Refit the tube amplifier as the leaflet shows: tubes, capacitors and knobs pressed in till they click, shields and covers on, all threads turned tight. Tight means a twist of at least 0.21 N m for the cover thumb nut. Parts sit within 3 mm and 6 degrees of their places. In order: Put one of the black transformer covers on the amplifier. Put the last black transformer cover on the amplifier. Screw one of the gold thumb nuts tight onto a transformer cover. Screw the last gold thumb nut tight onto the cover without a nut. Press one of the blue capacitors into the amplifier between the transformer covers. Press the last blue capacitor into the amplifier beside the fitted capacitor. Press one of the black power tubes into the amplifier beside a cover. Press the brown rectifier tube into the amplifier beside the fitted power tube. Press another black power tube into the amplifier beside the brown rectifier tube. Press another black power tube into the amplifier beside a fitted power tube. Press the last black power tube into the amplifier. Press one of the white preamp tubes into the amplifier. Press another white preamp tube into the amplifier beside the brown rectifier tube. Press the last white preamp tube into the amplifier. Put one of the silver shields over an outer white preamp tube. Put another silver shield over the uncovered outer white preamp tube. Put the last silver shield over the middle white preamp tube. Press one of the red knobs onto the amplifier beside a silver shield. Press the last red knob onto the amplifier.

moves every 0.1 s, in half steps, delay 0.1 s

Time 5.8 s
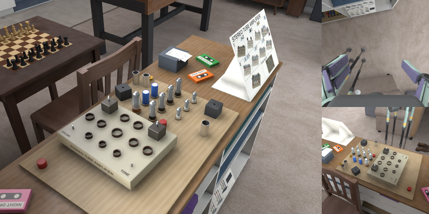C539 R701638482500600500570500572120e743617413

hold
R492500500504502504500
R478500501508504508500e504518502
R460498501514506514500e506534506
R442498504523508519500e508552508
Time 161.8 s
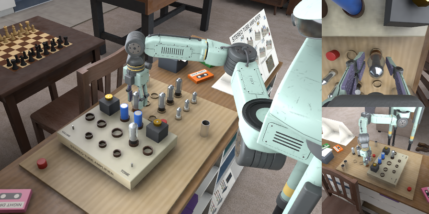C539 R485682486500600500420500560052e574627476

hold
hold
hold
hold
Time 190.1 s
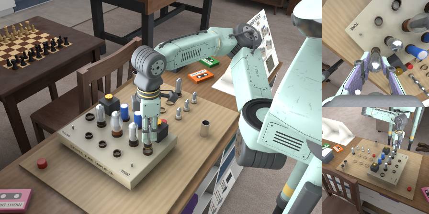C539 R498660419500600500477500597028e571609471

hold
R500508500
R500514500
R500518500
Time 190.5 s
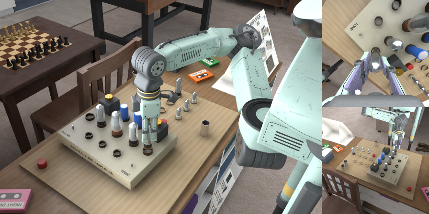C539 R498661419500600500477500597028e571609472

R502520500
R502522500
R500522502
R500524500
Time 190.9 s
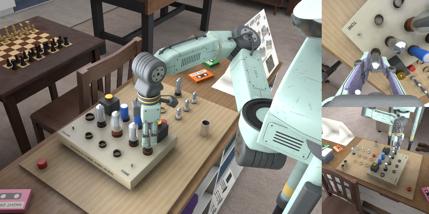C539 R498665419500600500477500597028e571611472

R500522500
R500520498
R500518498
R500508498
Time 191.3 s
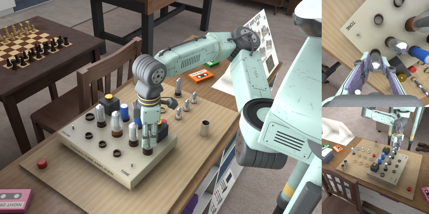C539 R498667419500600500477500597028e571612473

R500496498e504492498
R500494498
R502494498
hold
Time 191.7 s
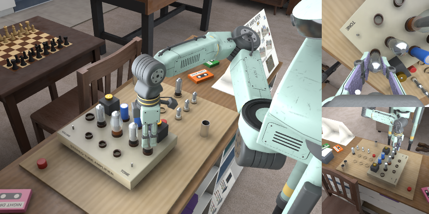C539 R498667419500600500477500597028e571611472

hold
R500496498500500500511
R500498498
hold
hold
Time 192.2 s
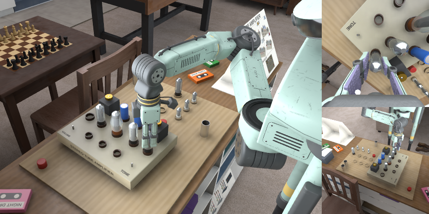C539 R498666419500600500477500597036e571611472

hold
hold
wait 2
R500474500
R500446502
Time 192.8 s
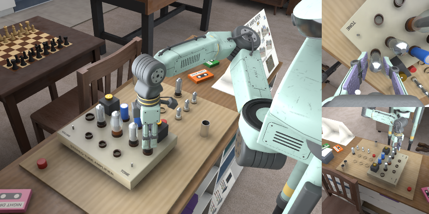C539 R498666419500600500477500597039e571611472

R500414504
R504400510e508460484
R511400532500502500500e524464485
R520416557500506500500e540482491
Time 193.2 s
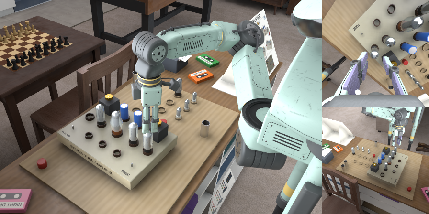C539 R498651420500600500477500597039e572606470

R527454587500510498500e556508498
R533488605500512498500e564526502
R535514613500512498500e576520496
R535522613500512500500e578508488
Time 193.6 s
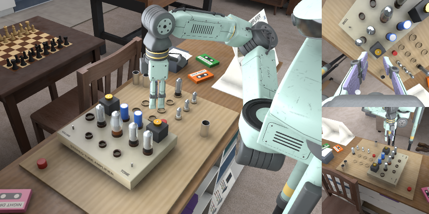C539 R504640438500600499484501599039e583606470

R535526611502512500500e566512488
R535526613502512500500e556522492
R535528611502512500500e550504485
R535528613502512500500e543498483
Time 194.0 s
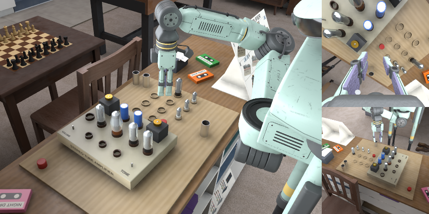C539 R511645461500600499492501600039e596609468

R537526613502512500500e532510491
R535526613502512500500e522522499
R535526613502512500500e514522502
R535528613502512500500e506520504
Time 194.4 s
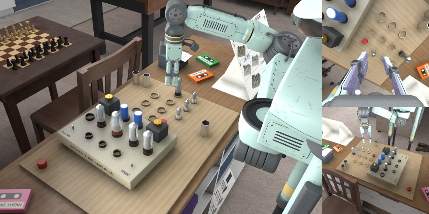C539 R518651484500600499500501600039e604612466

R535528613502512500500e502520506
R533528609502510500500e494518508
R531538603502510500500e494522508
R527548587502508500500
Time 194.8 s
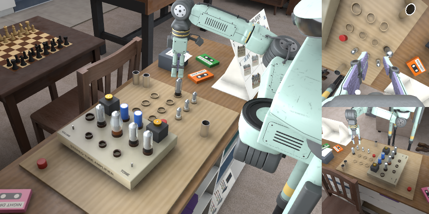C539 R524655504500600499507501600039e604616467

R516552554504506500500
R507550526
R500532506
hold
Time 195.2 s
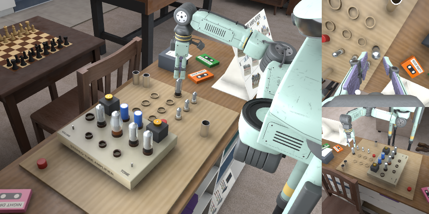C539 R528666516500600500512500599039e603622469

R500502500
hold
R500502500
R500514500
R500530500
